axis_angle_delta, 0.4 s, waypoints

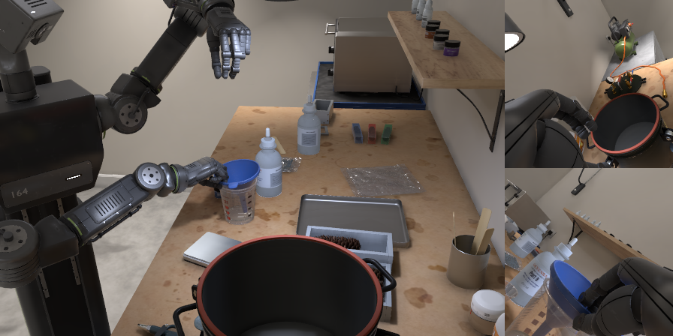R 278 351 1022, 3 66 -75, -2 75 66, 1, tips 12 32 105, 21 44 106, 5 46 105, -8 34 55, -18 33 50. L 454 268 1344, 21 -18 -96, -96 13 -24, 35, tips 12 -16 104, 20 -63 105, 5 -63 105, -8 -33 55, -18 -33 50. Camera 1178 -180 1575, -74 51 -44, 58 81 -3

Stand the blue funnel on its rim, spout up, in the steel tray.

right position: 0.0 0.0 0.7; rotation: -0.84 -0.53 -0.04 0.6; gripper: 0.0; thumb: 0.2 2.0 -0.8; index: -0.3 -1.1 -0.4; middle: -0.1 -0.8 -0.4; ring: 0.0 0.0 -0.2; little: 0.1 0.0 -0.2
left position: 0.0 0.0 0.0; rotation: 0.51 0.18 0.84 0.3; gripper: 3.5; thumb: 0.0 0.0 0.0; index: 0.0 0.1 0.0; middle: 0.0 0.1 0.0; ring: 0.0 0.0 0.1; little: 0.0 0.0 0.0
